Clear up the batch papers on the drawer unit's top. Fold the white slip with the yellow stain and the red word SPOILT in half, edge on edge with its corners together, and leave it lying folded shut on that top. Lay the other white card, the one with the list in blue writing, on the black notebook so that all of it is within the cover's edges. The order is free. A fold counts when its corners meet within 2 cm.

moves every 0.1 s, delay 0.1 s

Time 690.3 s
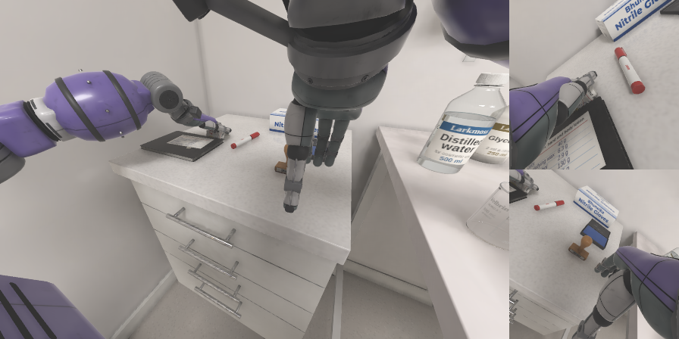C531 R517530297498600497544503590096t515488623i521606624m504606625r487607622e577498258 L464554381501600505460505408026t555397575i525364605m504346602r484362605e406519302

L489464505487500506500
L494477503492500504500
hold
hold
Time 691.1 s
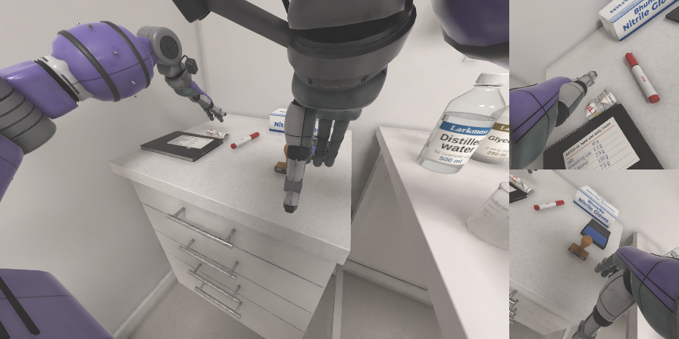C531 R517530297498600497544503590096t515488623i521606624m504606625r487607622e577498258 L460541381494599489460488409026t555397575i525364605m504346602r484362605e414513306

L500500500
hold
L500500497
L499498482497500502500
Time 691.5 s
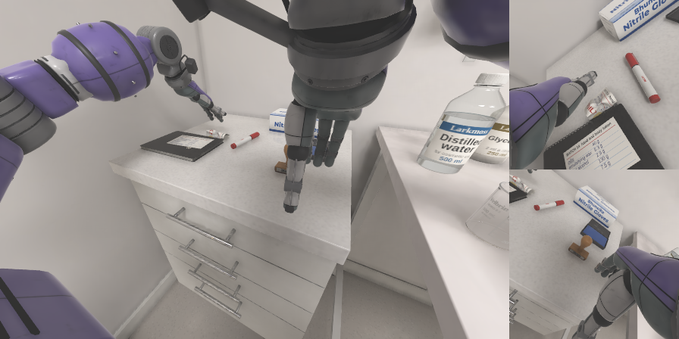C531 R517530297498600497544503590096t515488623i521606624m504606625r487607622e577498258 L460541381494599489460488409026t555397575i525364605m504346602r484362605e413513305

L497496466495500503500
L497498462495500502500
L498504465495500502500
L499510478
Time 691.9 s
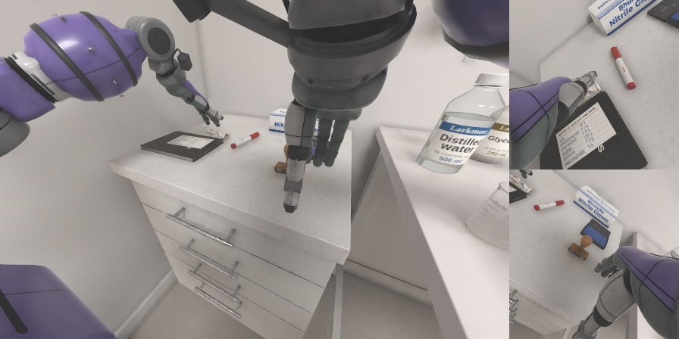C531 R517530297498600497544503590096t515488623i521606624m504606625r487607622e578498258 L459541366490598483461481410026t555397575i525364605m504346602r484362605e406513301

L499514489
L500514497
L501511501
L503506505
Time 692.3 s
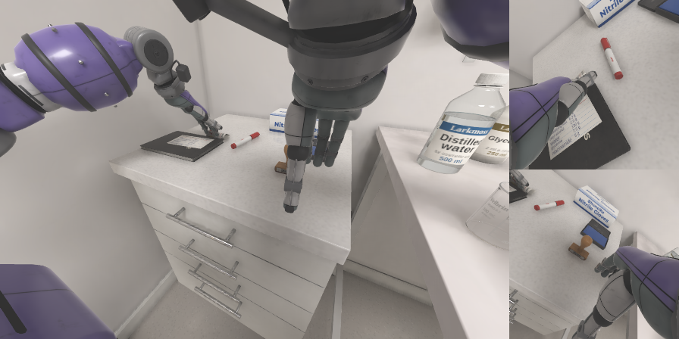C531 R517530297498600497544504590096t515488623i521606624m504606625r487607622e577498258 L459547363490598482461479410026t555397575i525364605m504346602r484362605e404515299

L503502507
L504501508
L505501509
L505501510
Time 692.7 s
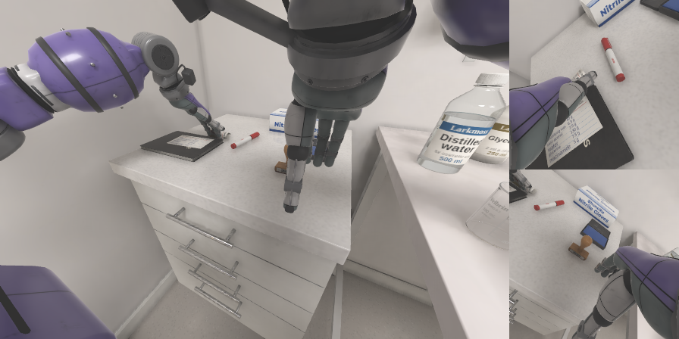C531 R517530297498600497544503590096t515488623i521606624m504606625r487607622e578498258 L461547367490598482461479410026t555397575i525364605m504346602r484362605e407515301

L504501509
L504502508
L504503508
L503502507
